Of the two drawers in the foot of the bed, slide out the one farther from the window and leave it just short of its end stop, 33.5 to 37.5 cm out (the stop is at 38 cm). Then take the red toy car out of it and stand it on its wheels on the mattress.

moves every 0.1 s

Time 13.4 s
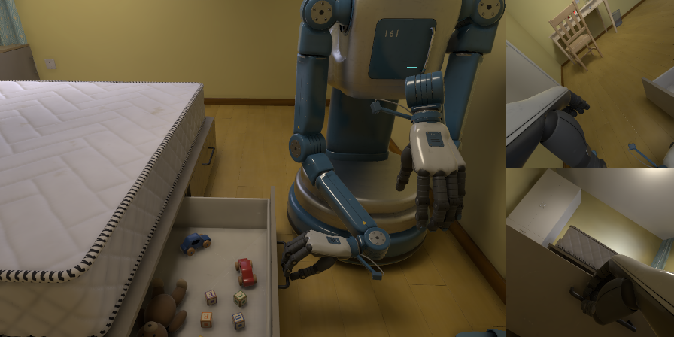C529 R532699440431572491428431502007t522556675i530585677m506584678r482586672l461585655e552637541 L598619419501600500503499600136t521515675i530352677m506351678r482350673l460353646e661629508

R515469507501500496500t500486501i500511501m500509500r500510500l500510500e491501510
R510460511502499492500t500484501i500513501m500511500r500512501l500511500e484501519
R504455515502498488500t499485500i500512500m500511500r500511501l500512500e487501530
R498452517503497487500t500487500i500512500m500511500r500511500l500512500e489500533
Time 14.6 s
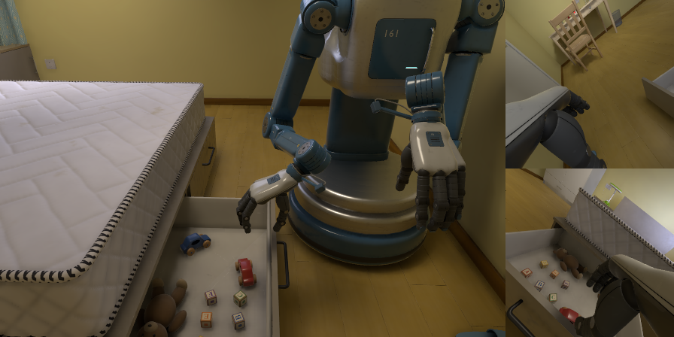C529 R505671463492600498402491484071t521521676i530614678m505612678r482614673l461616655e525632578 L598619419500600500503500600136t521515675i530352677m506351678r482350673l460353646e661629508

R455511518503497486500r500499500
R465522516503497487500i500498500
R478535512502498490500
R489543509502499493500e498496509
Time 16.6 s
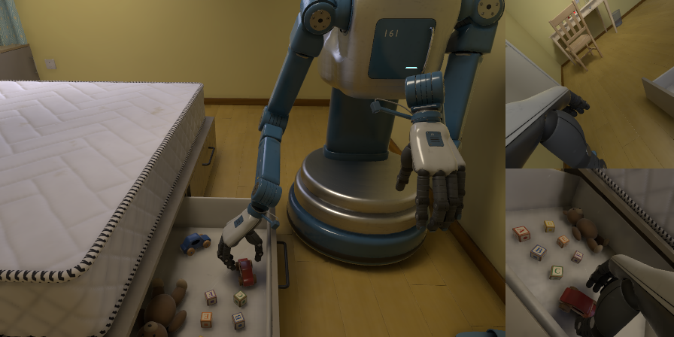C529 R493718471518598504404518480070t521521676i530612678m505612678r482613673l461616655e521629585 L598619419501600500503500600136t521515675i530352677m506351678r482350673l460353646e661629508

R501519500
R501516500
R500509501
hold
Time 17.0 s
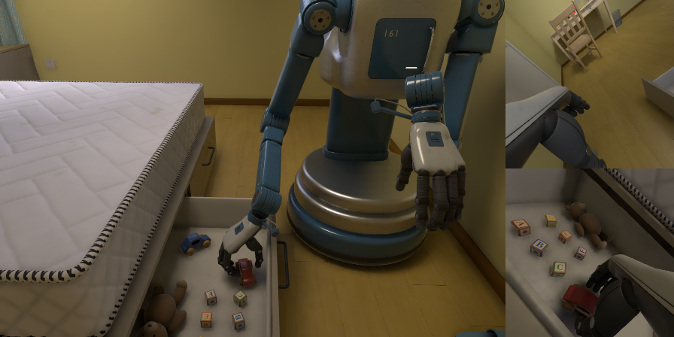C529 R493724471517598504404518480070t521521676i530612678m505612678r482613673l461616655e522630583 L598619419501600500503500600136t521515675i530352677m506351678r482350673l460353646e661629508

hold
hold
Rt500502500i500498500m500498500r500498500l500499500
Rt500505500i500495500m500495500r500495500l500496500
Rr500495500
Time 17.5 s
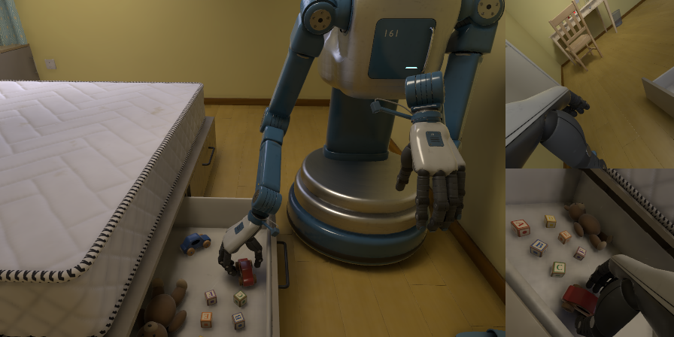C529 R493724471517598504404518480064t521524676i530609678m506609678r482610673l461613655e522629584 L598619419501600500503500600136t521515675i530352677m506351678r482350673l460353646e661629508

Rt500504500i500495500m500495500r500495500l500496500
Rt500503500i500495500m500495500r500495500l500496500
Rt500503500i500495500m500495500r500495500l500496500
R500499500t500503500i500495500m500495500r500495500l499496500
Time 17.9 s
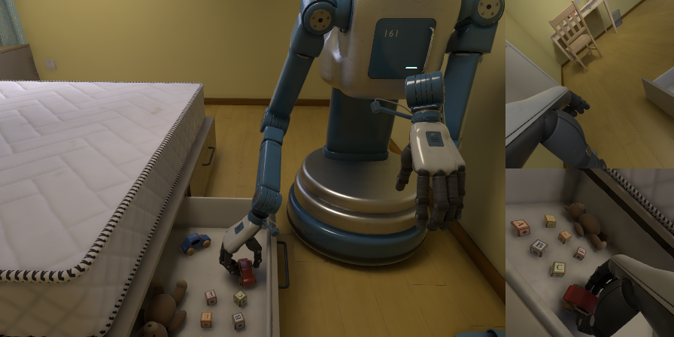C529 R493724471517598504404518480054t522527676i530603678m506603678r482603673l461608655e522629584 L598619419501600500503500600136t521515675i530352677m506351678r482350673l460353646e661629508

Rt500504500i500495500m500495500r500495500l499496500
Ri500495500m500495500r500495500l500495500
Rt500504500i500495500m500495500r500495500l500495500
Rt500504500i500495500m500495500r500495500l500495500
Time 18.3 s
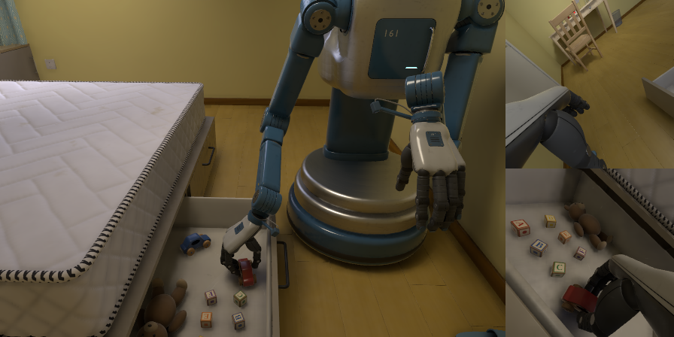C529 R493724471517598504404518480043t522531676i530596678m506597678r482597673l461602655e522629583 L598619419501600500503500600136t521515675i530352677m506351678r482350673l460353646e661629508

Rt500504500i500495500m500495500r500499500l500495500
Rt500504500i500495500m500495500r500501500l500495500
Rt500504500i500495500m500495500l500495500
Rt500499500i500499500m500499500l500495500
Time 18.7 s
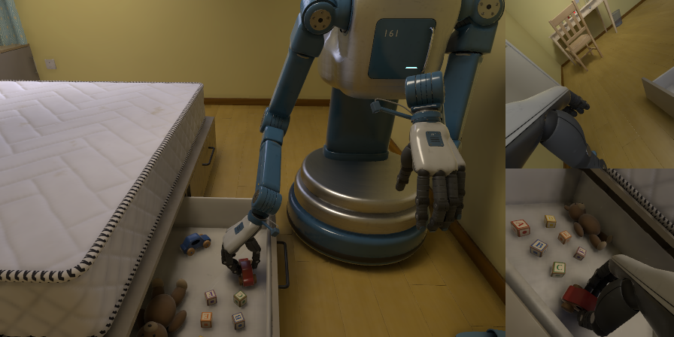C529 R493724471517598504404517480036t522534677i530592678m506592678r482597673l461596655e522629583 L598619419501600500503500600136t521515675i530352677m506351678r482350673l460353646e661629508

Rt500506499i500497499m500499499r500499500l500493500
Rt501514497i500494498m500498499r500498499
Rt501520495i500491497m500496498r500497499
R500497500t501518496
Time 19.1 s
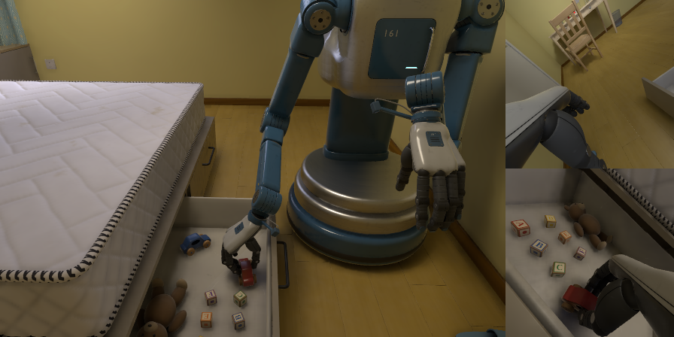C529 R493724471517598504404517480034t522537676i530592678m505592678r482595672l461590655e522629584 L598619419501600500503500600136t521515675i530352677m506351678r482350673l460353646e661629508

R500488500t501518496i499489497m500494498l500499500
R500476500t501516497
R500463500e493496506
R500453500i500488497e491495506
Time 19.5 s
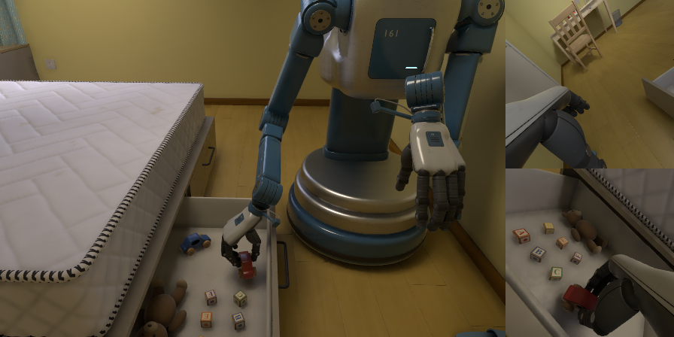C529 R493713471517599503403517480033t522537676i529592678m505592678r482595672l461589655e521628586 L598619419501600500503499600136t521515675i530352677m506351678r482350673l460353646e661629508

R499449500e490495505
R497449501e489496503
R492450502e486495502
R485451503e483494501
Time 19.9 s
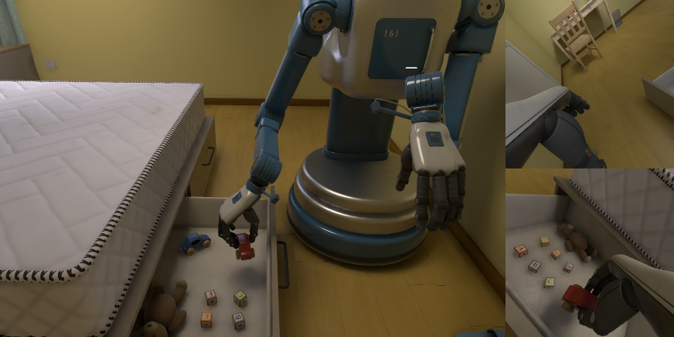C529 R490691471516599503403517480033t522537676i530592678m505592678r482595672l461589655e517626589 L598619419501600501503499600136t521515675i530352677m506351678r482350673l460353646e661629508

R481453504e481493500
R478455505e480492500
R479459505e481492499
R482466505e484493498
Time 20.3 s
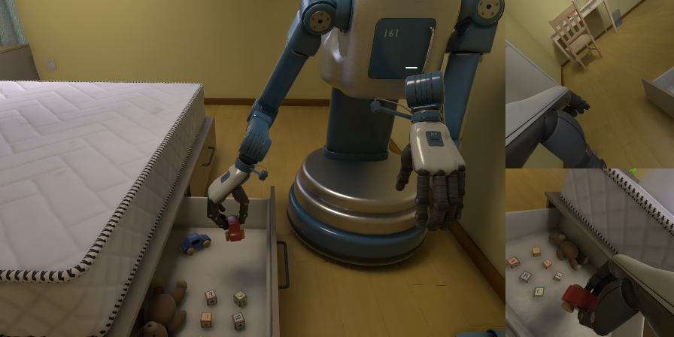C529 R482674473517599503403517480033t522537676i530592678m505592678r482595672l461589655e509623590 L598619419501600500503500600136t521515675i530352677m506351678r482350673l460353646e661629508

R489480503e490497498
Re495499497
hold
hold
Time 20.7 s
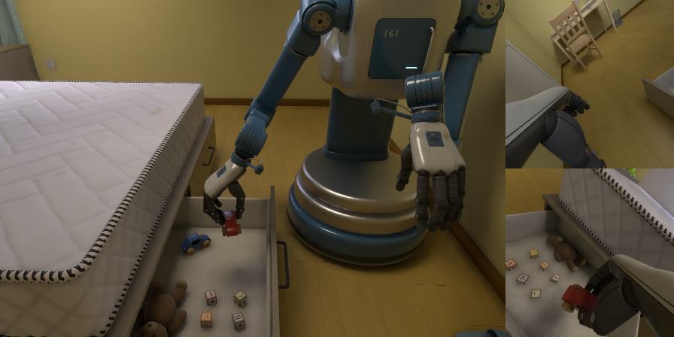C529 R480671474517598504404518480033t522537676i530592678m505592678r482595672l461589655e507622590 L598619419501600500503500600136t521515675i530352677m506351678r482350673l460353646e661629508

R493484501
R486469502500498500500
R480457503500497500500
R478453504500497500500e475488495
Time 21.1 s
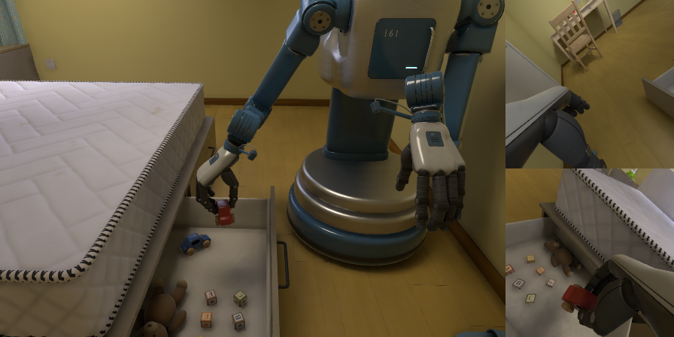C529 R473657475517598504404517478033t522537676i530592678m505592678r482594672l461589655e502620589 L598619419501600500503500600136t521515675i530352677m506351678r482350673l460353646e661629508

R477450504500497500500e472487493
R476450504501497500500e473487491
R476449503501497500500e474487489
R476449503500497500500e474486488
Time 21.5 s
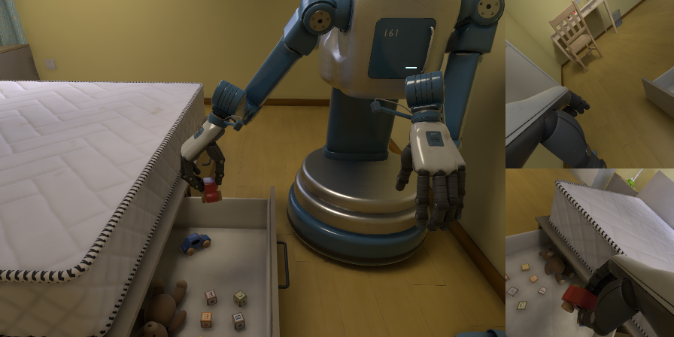C529 R463636476517598505405517473033t522537676i530592678m505592678r482594672l461589655e491614586 L598619419501600500503500600136t521515675i530352677m506351678r482350673l460353646e661629508

R476449504500497500500e473486488
R475450504501497500500e470482488
R472451504501497500500e459467497
R469454504500497500500e450450508
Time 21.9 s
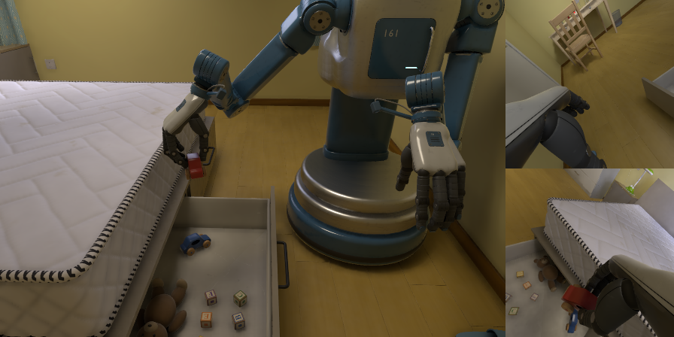C529 R451616478517598505406518469033t522537676i530592678m505592678r482594672l461589655e478605583 L598619419501600500503499600136t521515675i530352677m506351678r482350673l460353646e661629508

R464458504500496500500e451442515
R460463504500496501500e457440517
R456469504e466444516
R453475504500499500500e478462508
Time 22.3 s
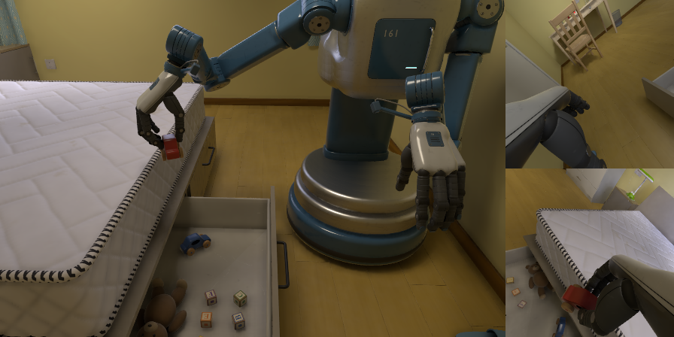C529 R433602479516598507408518465033t522537676i530592678m505592678r482594672l461589655e460580590 L598619419500600500503500600136t521515675i530352677m506351678r482350673l460353646e661629508

R449482503e488480500
R447490504500499501500e494492497
R447495504e495493497
R446498504499500502500e495493496
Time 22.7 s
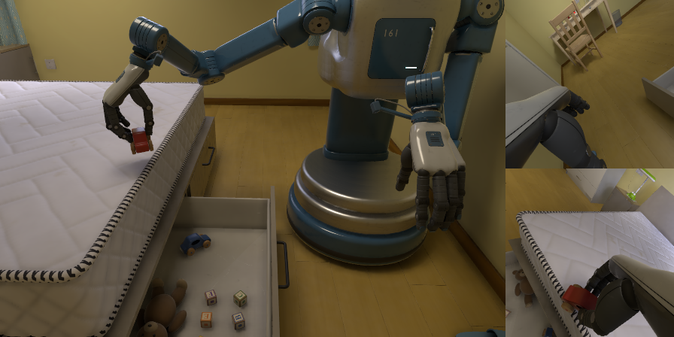C529 R411598480518598508409519463033t522537676i530592678m505592678r482594672l461589655e455574589 L598619419501600500503500600136t521515675i530352677m506351678r482350673l460353646e661629508

R446500504499500502500e494492495
R447501505e493492493
R452506504500500502500e494494493
R460513504
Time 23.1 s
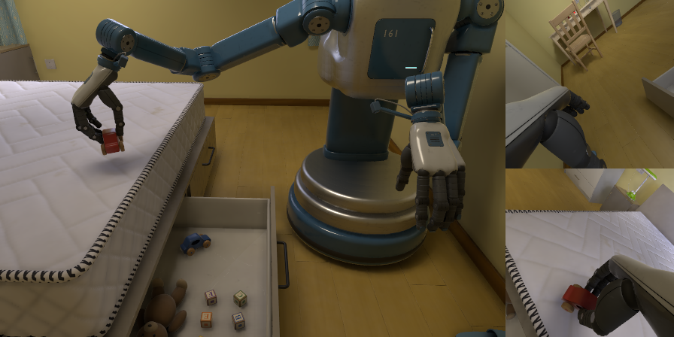C529 R389600481518598508410520462033t522537676i530592678m505592678r482594672l461589655e452569585 L598619419501600500503500600136t521515675i530352677m506351678r482350673l460353646e661629508

R476522503499500503500e504511496
R491529502
R499526501
R501518501
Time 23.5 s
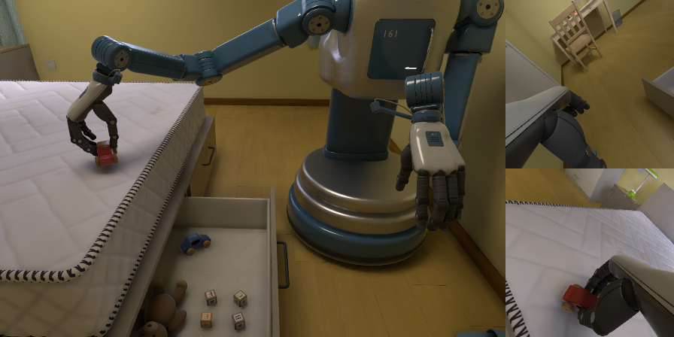C529 R384611482516598507409518462033t522537676i530592678m505592678r482594672l461589655e453573585 L598619419501600500503500600136t521515675i530352677m506351678r482350673l460353646e661629508

R502513501
R502512501
R501507501
R500501501500500500500
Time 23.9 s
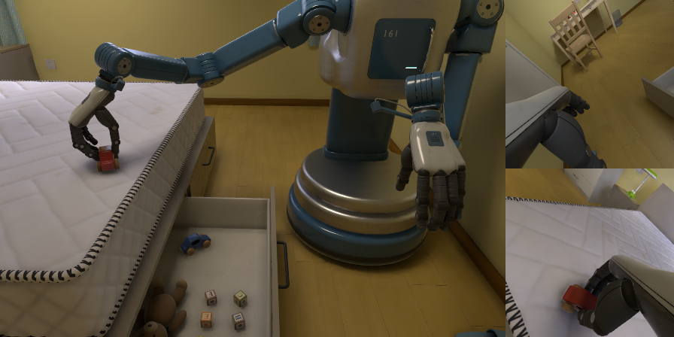C529 R384615482516599507409517462033t522536676i530591678m505591677r482594672l461589655e455575585 L598619419501600500503500600136t521515675i530352677m506351678r482350673l460353646e661629508

hold
hold
Rt501509498i500495499m500497499
R501502501t500501500i500501500m500501500
Rt500499500r500501500l500501500
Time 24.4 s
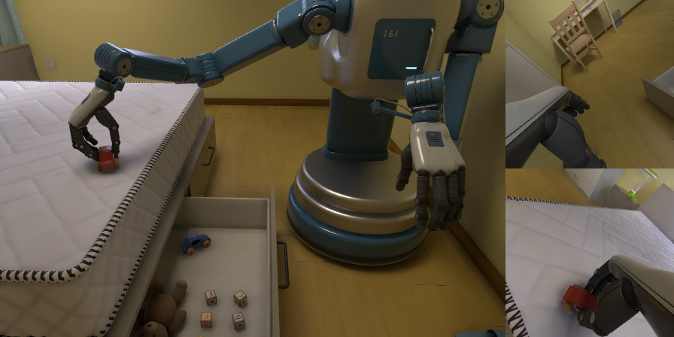C529 R384615482516599507409517462036t521534677i530592678m505592677r482594672l461589655e455575585 L598619419501600500503500600136t521515675i530352677m506351678r482350673l460353646e661629508

Ri500501500
Ri500501500m500501500r500502500l500502500
Rt500500499i500501500m500502500r500503501l500502500
Rt500496500i500505500m500505500r500508501l500505500
Rt500492500i500510500m500510500r500511501l500512500
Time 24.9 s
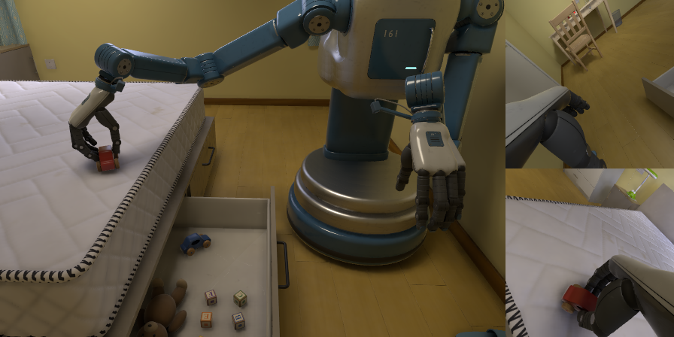C529 R384615482515599507409517462040t521533676i530594678m505595677r482595671l461592655e455575585 L598619419501600500503500600136t521515675i530352677m506351678r482350673l460353646e661629508

Rt500490500i500513500m500512500r500518501l500515500
Rt500493500i500511500m500510500r500517502l500516500
Rt500498500r500516501
Ri500502500r500502500
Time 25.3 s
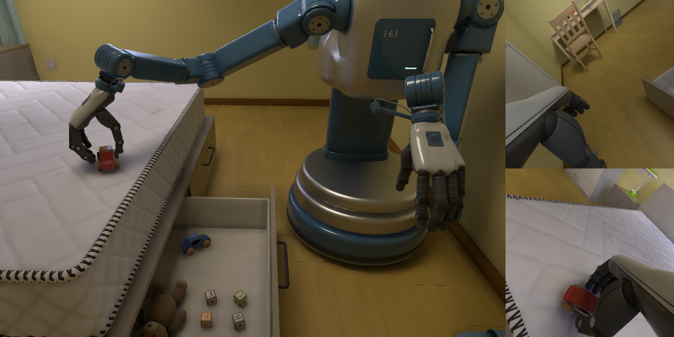C529 R384616482516598507409517462062t521524676i530608678m505607678r482615673l461611655e455575585 L598619419501600500503500600136t521515675i530352677m506351678r482350673l460353646e661629508

Rr500495500
Rr500492500
R500492501
R500482501
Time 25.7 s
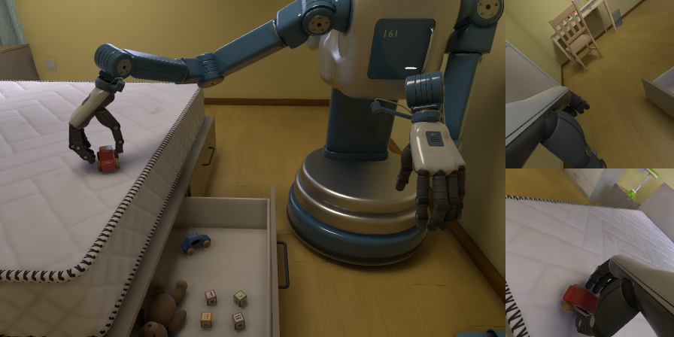C529 R384615482516598507409518462062t521524676i530608678m505608678r482609673l461612655e455575585 L598619419501600500503500600136t521515675i530352677m506351678r482350673l460353646e661629508

R501471501
R502464501
R506462503e493488497
R513462506e496490502
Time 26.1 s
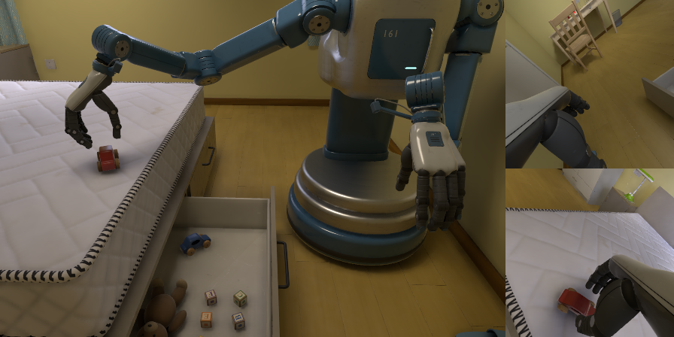C529 R385601482516599506409517462062t521524676i530608678m505608678r482609673l461612655e453572584 L598619419501600501503499600136t521515675i530352677m506351678r482350673l460353646e661629508

R523466509
R532471513
R538477516
R539480517
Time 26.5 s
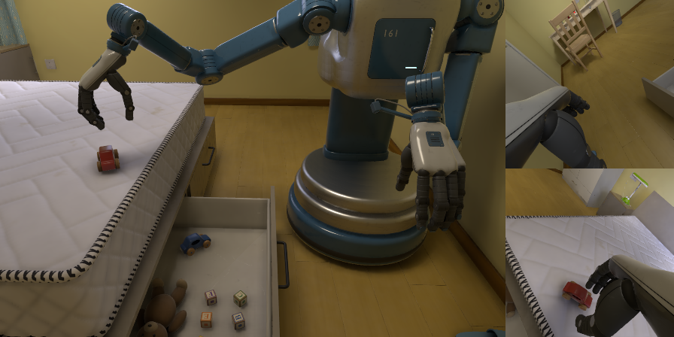C529 R397589487514599506409516462062t521524676i530608678m505608678r482609673l461612655e455574588 L598619419501600501503499600136t521515675i530352677m506351678r482350673l460353646e661629508

R535482515e505504509
R528486512e502496510
R518491508e499492508
R508496504e498494504
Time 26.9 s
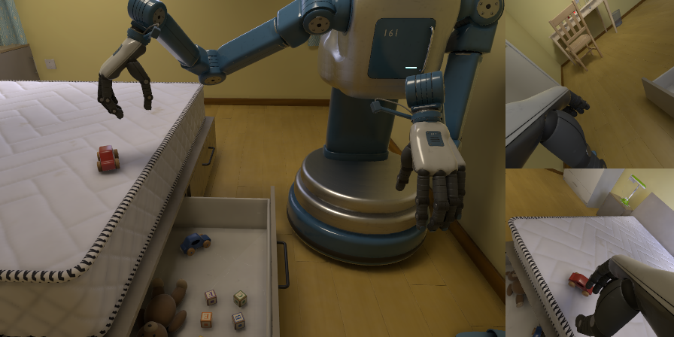C529 R409583492514599506409516462062t521524676i530608678m505608678r482609673l461612655e457574593 L598619419501600500503500600136t521515675i530352677m506351678r482350673l460353646e661629508

hold
hold
hold
hold
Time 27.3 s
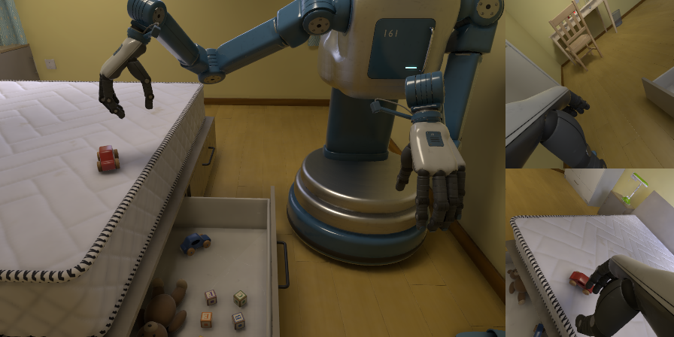C529 R410583493516598507409517462062t521524676i530608678m505608678r482609673l461612655e457573593 L598619419501600500503500600136t521515675i530352677m506351678r482350673l460353646e661629508

hold
hold
R502498501
hold
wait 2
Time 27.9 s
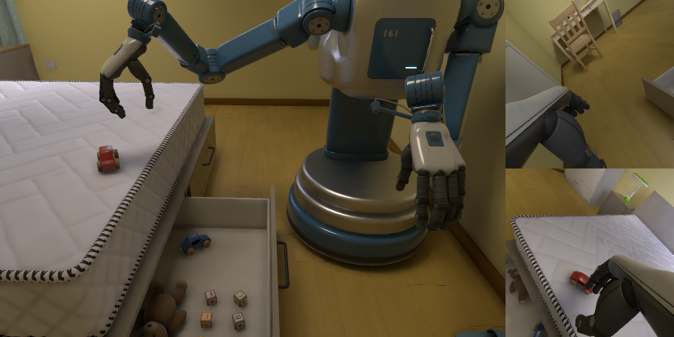C529 R410583493516598507409517462062t521524676i530608678m505608678r482609673l461612655e457573593 L598619419501600500503500600136t521515675i530352677m506351678r482350673l460353646e661629508

hold
hold
hold
hold
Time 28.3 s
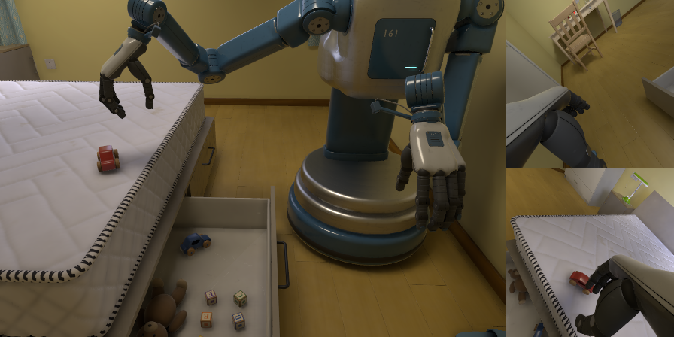C529 R410583493516598507409518462062t521524676i530608678m505608678r482609673l461612655e457573593 L598619419501600500503500600136t521515675i530352677m506351678r482350673l460353646e661629508

hold
hold
hold
hold
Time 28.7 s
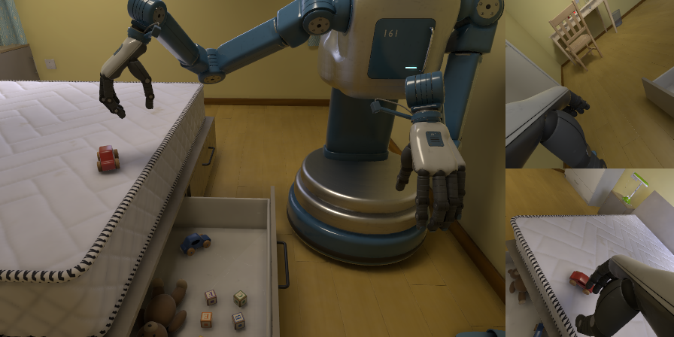C529 R410583493516598507409518462062t521524676i530608678m505608678r482609673l461612655e457573593 L598619419501600500503500600136t521515675i530352677m506351678r482350673l460353646e661629508

done
